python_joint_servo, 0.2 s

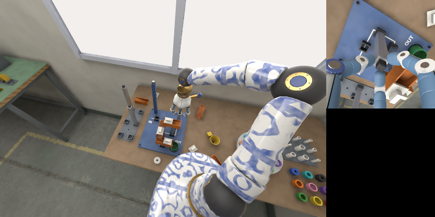R joints 28 45 71 115 -50 60 -112, 423 171 196, -3 0 -100, -100 1 3, 23, tips 0 -18 145, 18 9 146, -18 9 146. Torso joints 581. Base. Camera 10 168 814, 55 13 -82, 24 -97 0
arm.servo_j([0.497, 0.788, 1.243, 2.008, -0.866, 1.053, -1.962])
arm.gripper.move(0.023)
arm.move_thumb(0.000, -0.018, 0.145)
arm.move_index(0.018, 0.009, 0.146)
arm.move_middle(-0.018, 0.009, 0.146)
torso.move(0.581)
base.move(0.000, 0.000, 0.000)

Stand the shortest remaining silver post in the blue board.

arm.servo_j([0.536, 0.760, 1.305, 1.977, -0.817, 1.114, -1.982])
arm.gripper.move(0.041)
arm.move_thumb(0.000, -0.030, 0.146)
arm.move_index(0.027, 0.015, 0.146)
arm.move_middle(-0.027, 0.015, 0.146)
